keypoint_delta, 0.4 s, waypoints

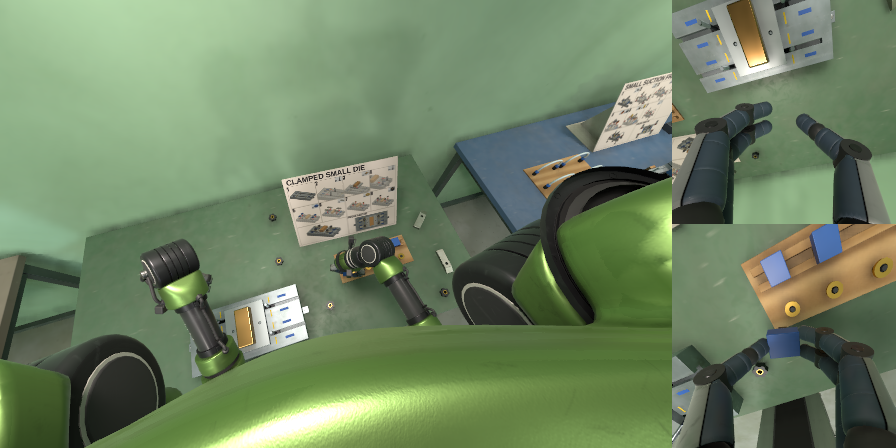R 42 838 218, 2 100 1, 100 -2 -3, 29, tips 0 -23 145, 12 23 147, -12 23 146. L -382 666 136, 0 100 0, -100 0 4, 26, tips 0 22 146, 12 -21 146, -12 -20 146. Base. Camera 939, 0 90 43, 100 0 0

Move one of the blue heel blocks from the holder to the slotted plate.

R423499433525499470471500525t500516494i500486496m500488497 L500500500495500500504500500t500501499i500500500m500500500 B500500500
